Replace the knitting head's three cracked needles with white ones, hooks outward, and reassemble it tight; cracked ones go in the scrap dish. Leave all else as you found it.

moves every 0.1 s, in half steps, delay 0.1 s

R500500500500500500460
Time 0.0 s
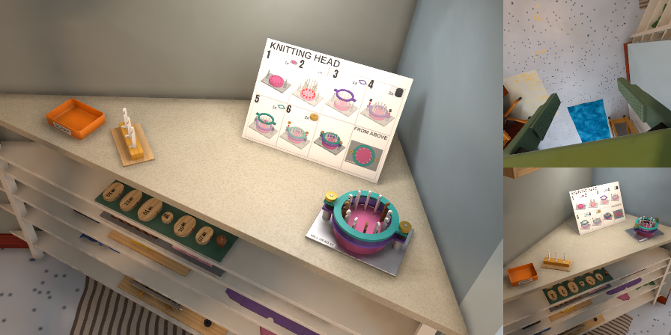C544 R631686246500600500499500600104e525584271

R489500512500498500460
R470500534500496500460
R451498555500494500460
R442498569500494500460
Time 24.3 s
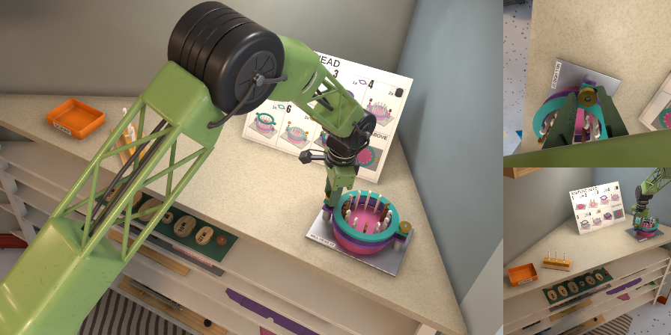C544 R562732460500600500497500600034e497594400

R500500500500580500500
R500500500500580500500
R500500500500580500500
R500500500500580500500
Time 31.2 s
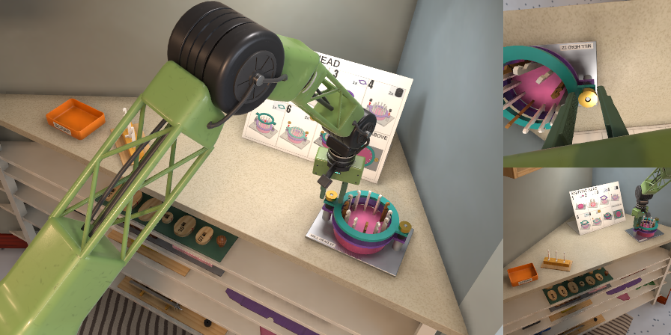C544 R562731460501600500407501537034e497594400

R500500500502582501500
R500500500500580500500
R499500502500580500500
R500500500500580500500
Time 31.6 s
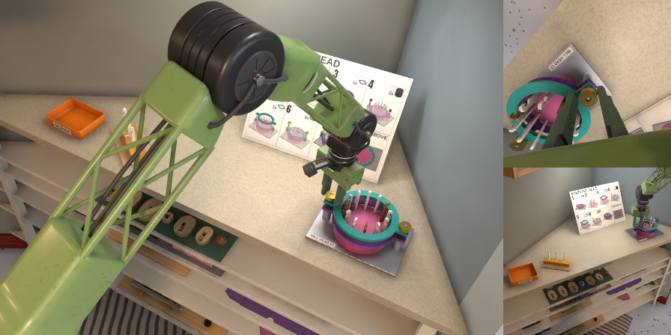C544 R562731460500600500445500584034e497594400

R500500500500580500500
R500500500500582500500
R500500500500582500500
R500500500500580500500
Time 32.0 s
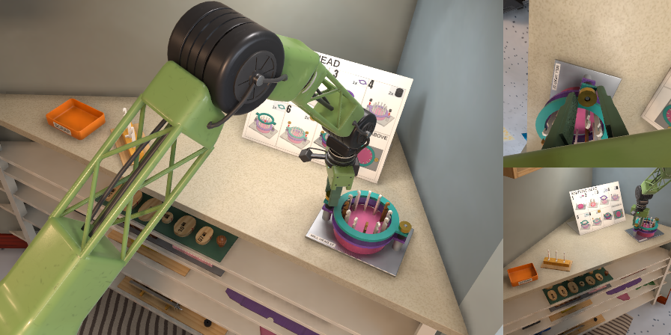C544 R562731460500600500503500600034e497594400

R500500500500580500500
R500500500500582500500
R500500500502582501500
R500500500502580501481
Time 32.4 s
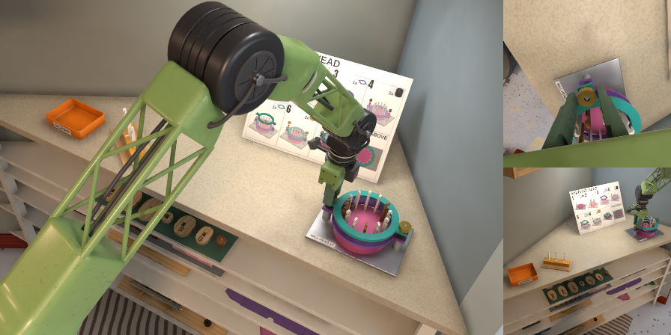C544 R562731460500600500560500580034e497594400

R500500500500556500500
hold
R500500500500504500500
hold
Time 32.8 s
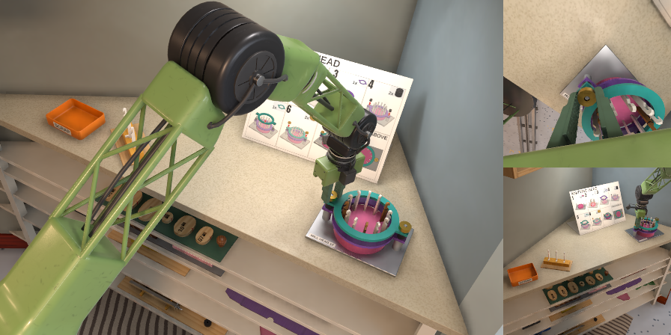C544 R562731460500600500587500550026e497594400

hold
hold
R500500500500476500500
R500500500500442500500
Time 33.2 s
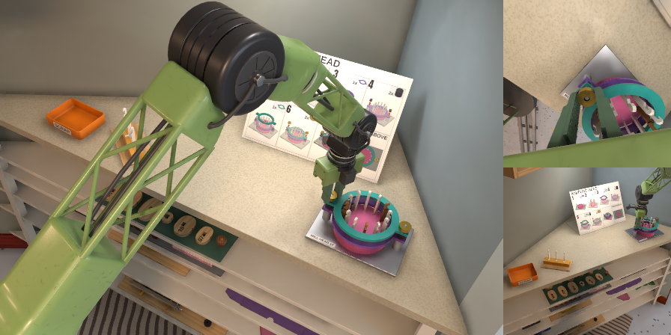C544 R562731460500600500586500551026e497594400

R500500500500424500500
R500500500500418500500
R500500500500418500500
R500500500500420500500
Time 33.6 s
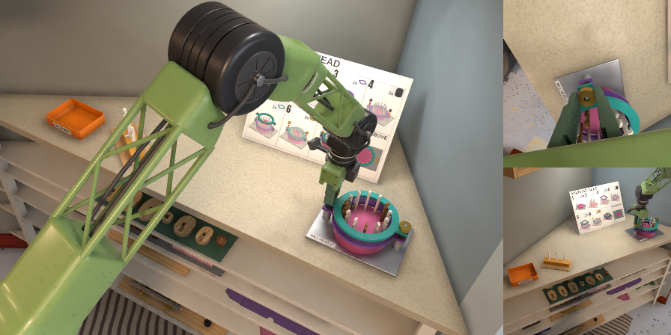C544 R562731460500600500545500590026e497594400

R498498499500420500500
R498498499500418500500
R498498499500418500500
R498498499500418500500
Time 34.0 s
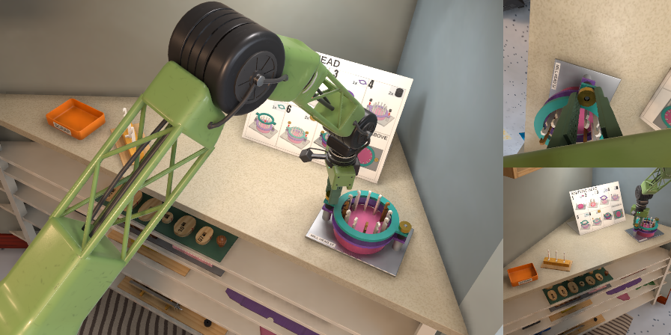C544 R562731460500600500485500599026e497594400

R499498497500418500500
R499498497500418500500
R499496497500420500500
R499496497500420500500
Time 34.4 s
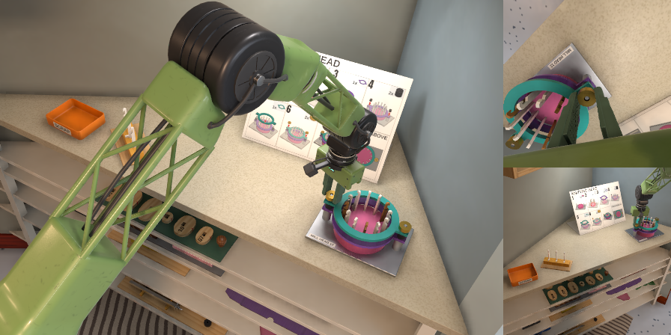C544 R562731461500600500431500572026e497594400

R499496497500418500500
R499496497500418500500
R499496497500418500500
R499496497500418500500
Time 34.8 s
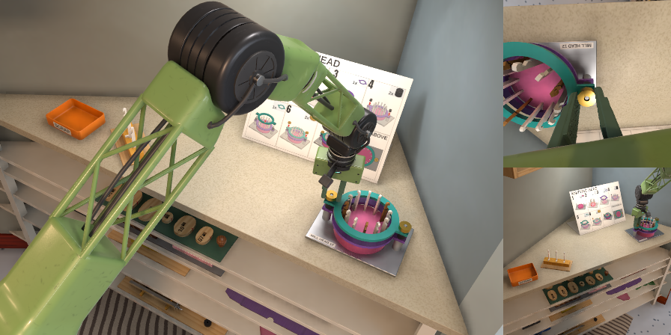C544 R562731461500600500402500519026e497594400

R500496496500420500500
R502496496500420500500
R502496496500418500500
R502496496500418500500
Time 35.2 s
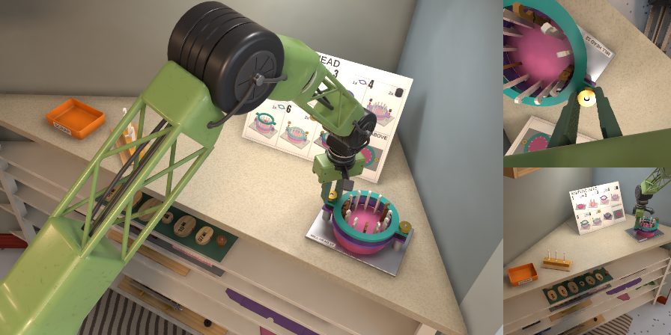C544 R561731461500600500409500459026e497594400

R502496496500418500500
R502496496500420500500
R502496496500420500500
R501498498501418498500
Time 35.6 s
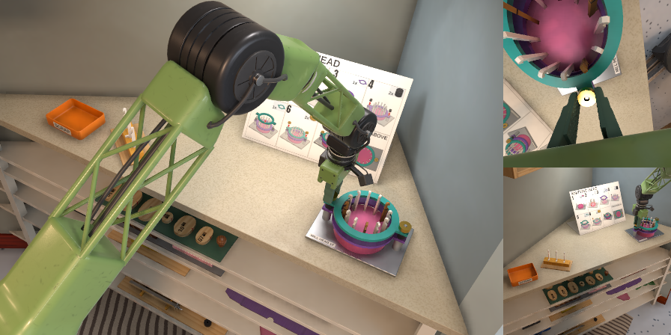C544 R561731460500600500449500414026e497594400

R503498499501418498500
R503498499498420499500
R501500498498420499500
R501500498500424500500
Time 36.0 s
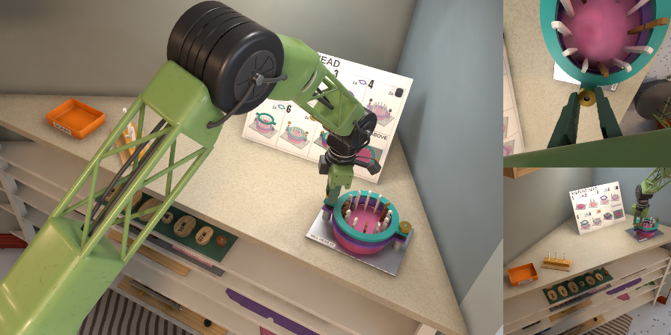C544 R561731460500600500508500400026e497593400

R503498499500452500500
hold
hold
hold
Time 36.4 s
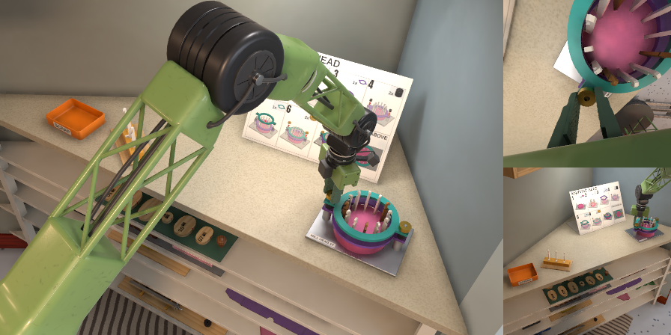C544 R561731460500600500536500407026e497593400

R501488498
R498476499500504500500
R487462495501526498500
R474458493500552500500
R464470491500568500500
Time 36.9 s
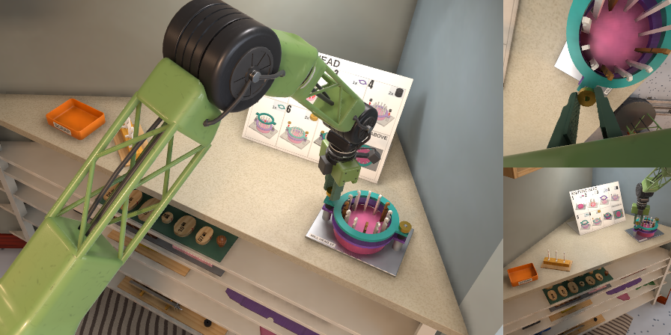C544 R561727460500600500529500404026e495590398

R459492491500576500500
R457500490500578500500
R457498490500578500500
R459500491499578502500
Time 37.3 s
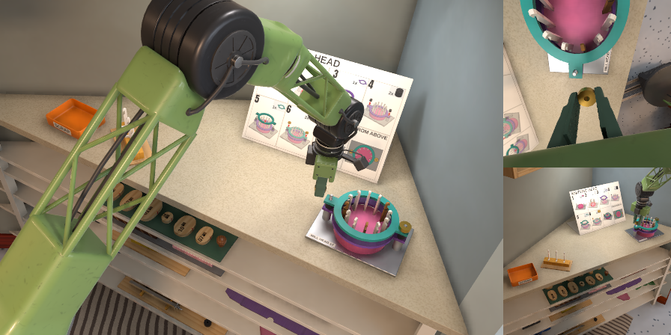C544 R552723458501600500474501403026e489584396

R457498490499578502500
R458498489500580500500
R457500490500580500500
R457502490500578500500
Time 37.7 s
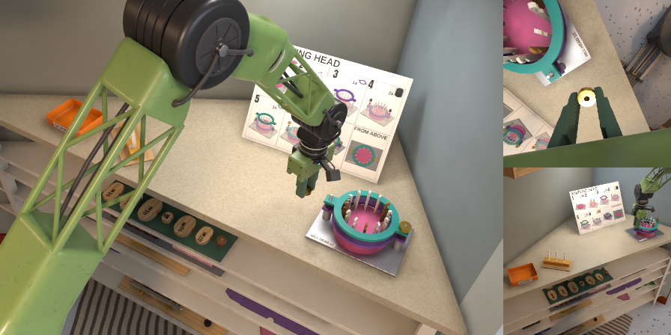C544 R543723456501600500425500434026e483580395

R458504489500578500500
R458508489502578501500
R459516491502578501500
R457530490499578502500
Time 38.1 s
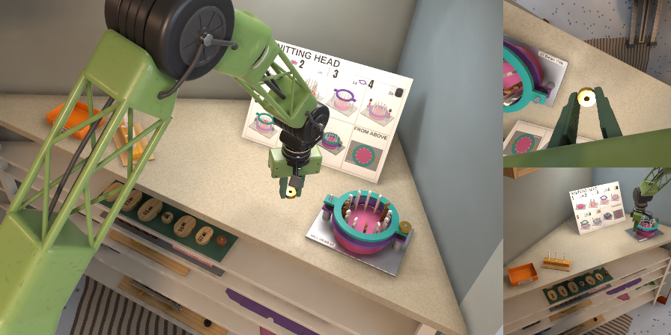C544 R534724454501600500401501488026e479577395

R457552490499578502500
R465576492500566500500
R480598496500540500500
R492596498500516500500
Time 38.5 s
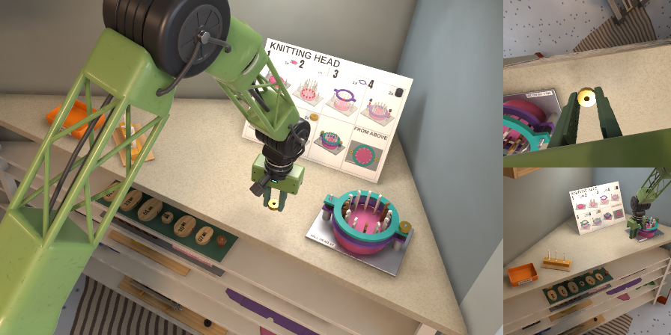C544 R525735452500600500409500542026e478580399

R498574499
R498544499
R500526500
R500514500500500500510
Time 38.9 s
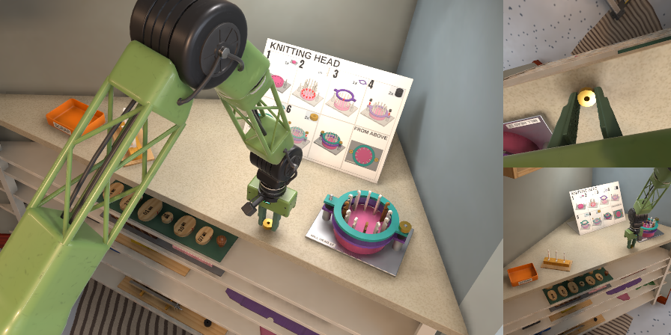C544 R524751452500600500412500548026e484589406

R500506500500500500508
hold
hold
hold
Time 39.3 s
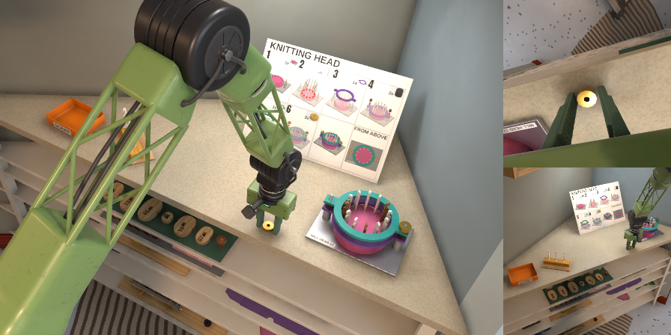C544 R524753452500600500412500548036e485590407

hold
hold
hold
R500478500
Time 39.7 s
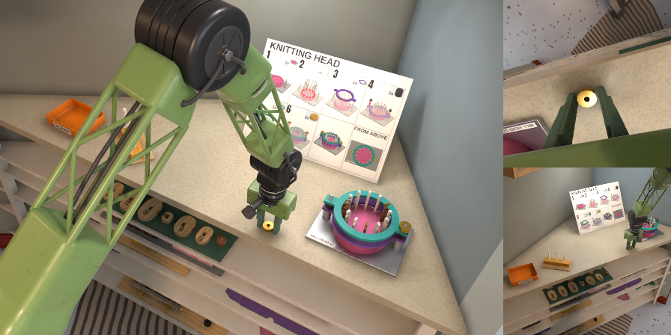C544 R524753452500600500412500548034e485590407

R500452500
R501420498500502500500
R505402498500506500500
R521394495500520500500
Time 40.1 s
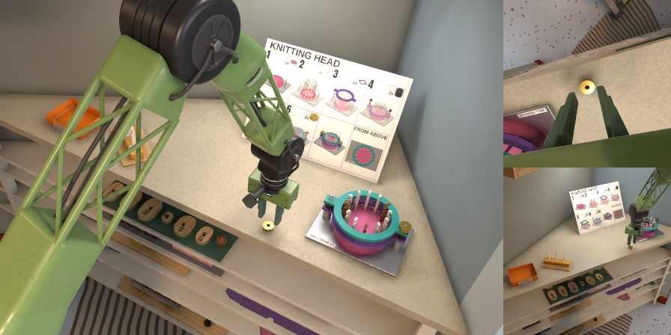C544 R524741452500600500413500549034e481584403

R540402494500540500500
R560432490499560502500
R573460488500572500500
R581484490500578500500
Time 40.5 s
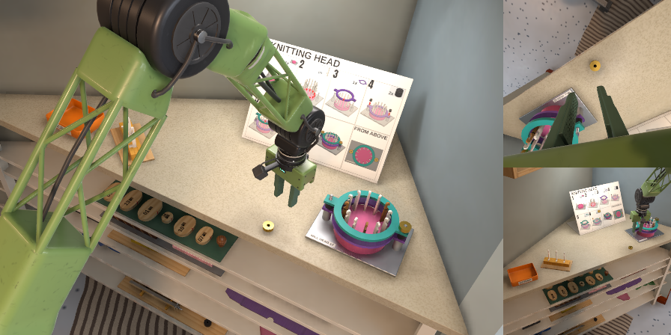C544 R534722450500600500435500576034e478575393

R579494489500578500500
R580500487500578500500
R578502486500578500500
R577502488500578500500
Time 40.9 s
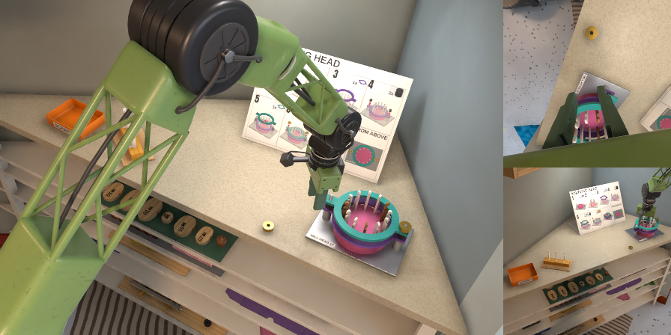C544 R551721447500600500488500599034e487579390

R580500487501578498500
R580500487501578498500
R577500488500578500500
R577502488500578500500
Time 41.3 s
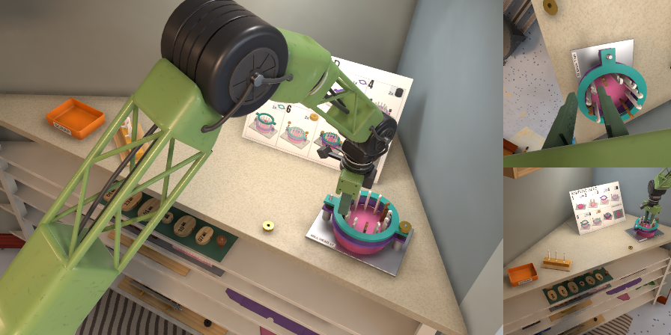C544 R568721444500600500546500589034e496585388

R580502487501578498500
R580500487501578498500
R577500488500578500500
R579500489500578500500
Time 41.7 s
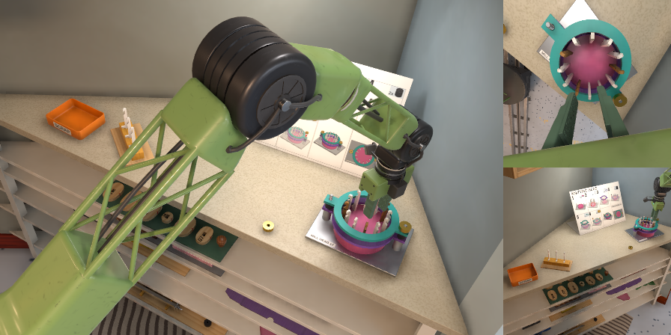C544 R585721441500600500588500548034e506592386

R577502488500576500500
R565510490501566498500
R550518491499552497500
R528512495498528499500
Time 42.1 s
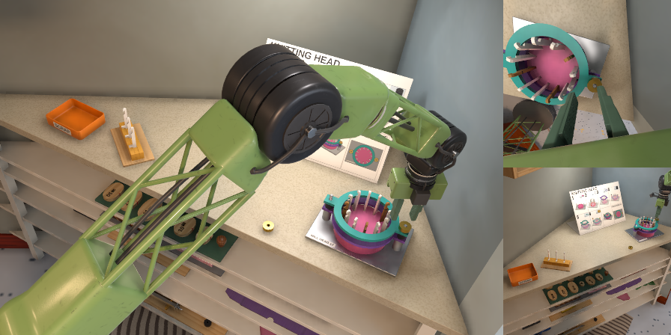C544 R601722438500600500600500497034e516600384

R510506499500508500500
hold
hold
hold
hold
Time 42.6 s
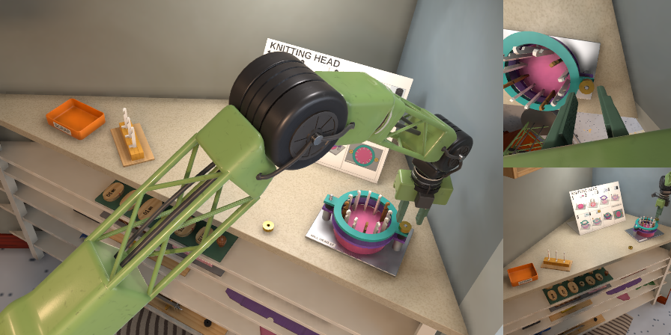C544 R603723438500600500599500490034e518603384

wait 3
R499516502
R501534503
R501542503
R500536500
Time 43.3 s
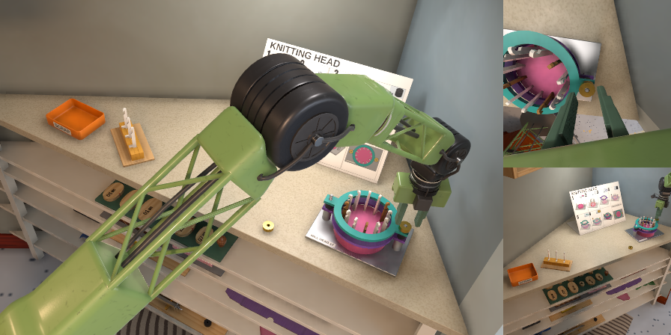C544 R603727438500600500599500490034e519605385

R500520500
hold
R500500500
R500500500500502500481
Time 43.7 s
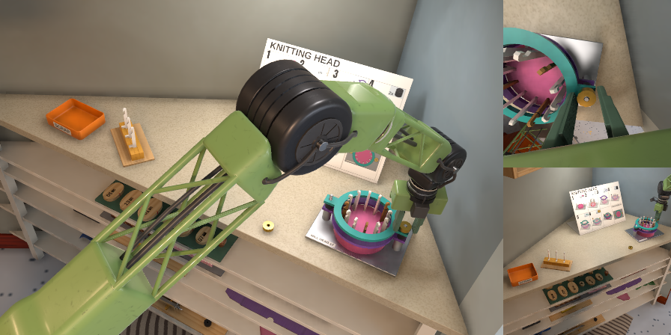C544 R603732438500600500599500490034e520607386

hold
R500500500500500500500
hold
hold
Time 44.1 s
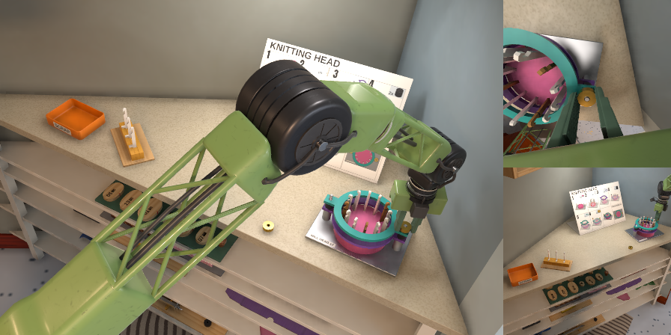C544 R603732438500600500599500489026e520607386

hold
hold
hold
R500498500500466500500
R500498500500432500500
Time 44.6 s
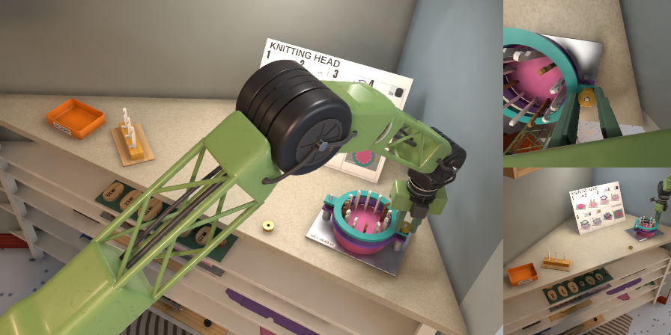C544 R603732438500600500600500492026e520607386

R500498500500420500500
R500498500500418500500
R500498500500418500500
R500498500500420500500
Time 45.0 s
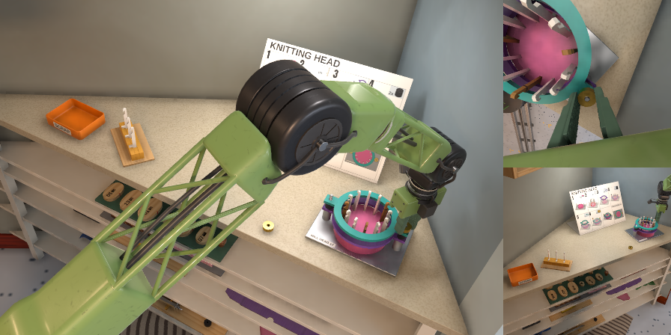C544 R603732438500600500587500550026e520607386

R500498500500420500500
R500498500500420500500
R500498500500420500500
R500498500500420500500
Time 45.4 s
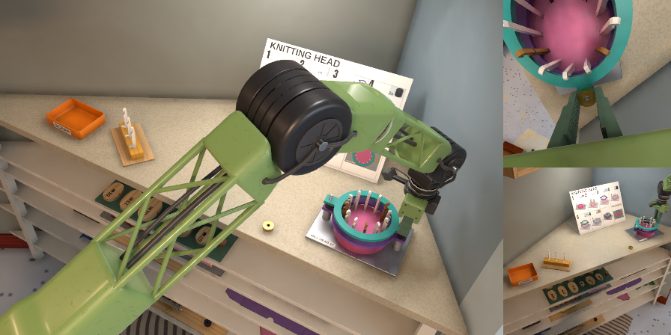C544 R603732438500600500543500590026e520607386

R500498500500418500500
R498498499500418500500
R498498499500420500500
R498498499500420500500
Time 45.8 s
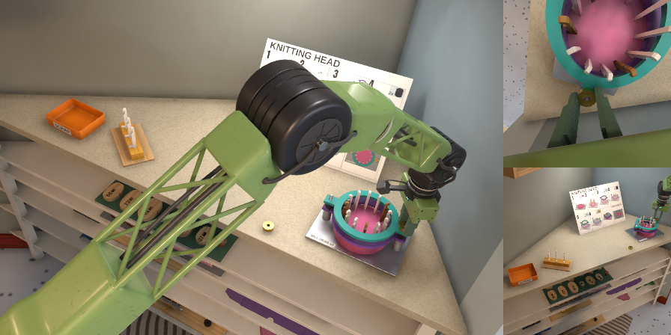C544 R603732438500600500483500599026e520607386

R499498497500420500500
R499498497500420500500
R499498497500418500500
R498498499500418500500
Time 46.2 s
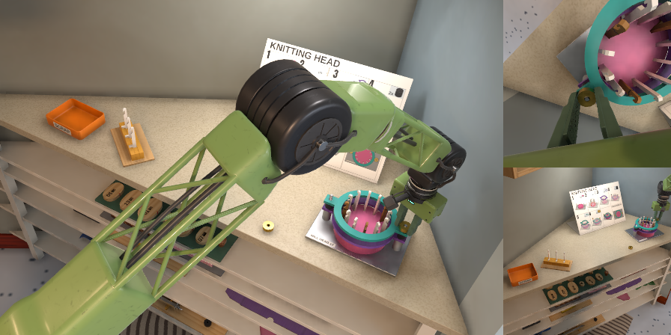C544 R603732438500600500430500571026e520607386

R499498497500420500500
R499498497500420500500
R499498497500420500500
R499498497500420500500
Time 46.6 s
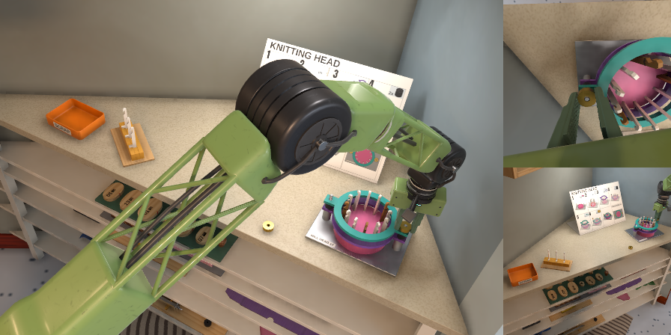C544 R603732438500600500402500518026e520607386

R501498498500418500500
R501498498500418500500
R501498498500420500500
R501498498500420500500
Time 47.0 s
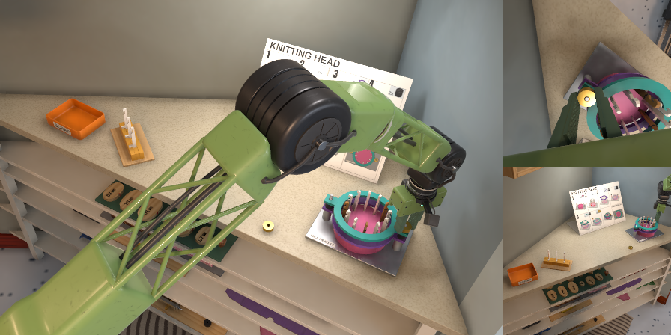C544 R603732438500600500409500458026e520607386

R501498498500420500500
R501498498500420500500
R501498498500420500500
R501498498500418500500
